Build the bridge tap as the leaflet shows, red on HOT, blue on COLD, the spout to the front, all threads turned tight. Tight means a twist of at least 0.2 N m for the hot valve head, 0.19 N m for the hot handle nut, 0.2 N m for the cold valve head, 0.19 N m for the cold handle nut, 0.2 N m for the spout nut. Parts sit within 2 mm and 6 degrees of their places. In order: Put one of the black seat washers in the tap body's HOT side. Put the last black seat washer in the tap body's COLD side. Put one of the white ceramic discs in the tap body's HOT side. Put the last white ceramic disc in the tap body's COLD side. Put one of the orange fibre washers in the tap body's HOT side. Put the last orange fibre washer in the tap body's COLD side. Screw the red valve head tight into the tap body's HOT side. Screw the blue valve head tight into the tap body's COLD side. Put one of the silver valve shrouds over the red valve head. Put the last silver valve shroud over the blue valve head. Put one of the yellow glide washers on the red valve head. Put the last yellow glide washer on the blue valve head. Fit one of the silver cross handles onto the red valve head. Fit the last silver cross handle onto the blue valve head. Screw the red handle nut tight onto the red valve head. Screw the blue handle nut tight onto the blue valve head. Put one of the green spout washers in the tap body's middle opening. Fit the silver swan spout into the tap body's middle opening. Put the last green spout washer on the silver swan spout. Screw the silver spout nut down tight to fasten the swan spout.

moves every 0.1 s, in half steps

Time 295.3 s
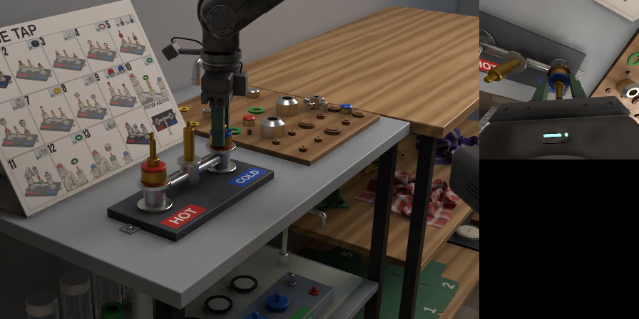C524 R491620545500600500526500597039e558499531

R503500501500620500500
R503500501500620500500
R503500501500620500500
R503500501500620500500
R503500501500620500500
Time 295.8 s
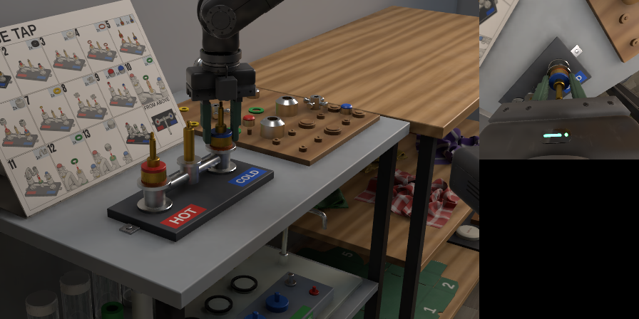C524 R491620545500600500598500518039e558499531

R503500501500618500500
R503500501500618500500
R503500501500620500500
R503498501500614500500
R503498501500572500500
